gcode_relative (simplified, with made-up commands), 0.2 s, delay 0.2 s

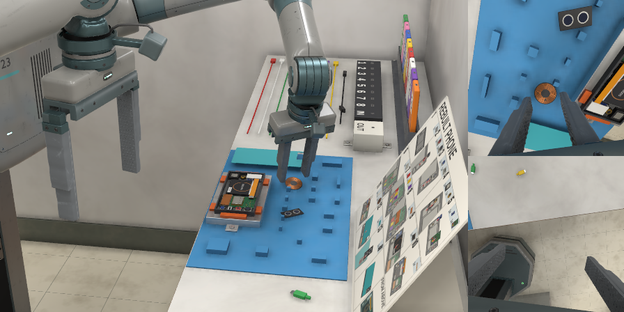R 524 -324 314, 0 0 -100, 0 -100 0, 128. L 542 321 33, -20 24 -95, -68 -73 -4, 45. Base. Camera 1047 -1011 768, -39 81 -44, 90 43 -1

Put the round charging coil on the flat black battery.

T2 G91 G1 X-0.1 Y-0.3 Z-0.3 A-0.1 B-0.1 C-0.1 S45.1
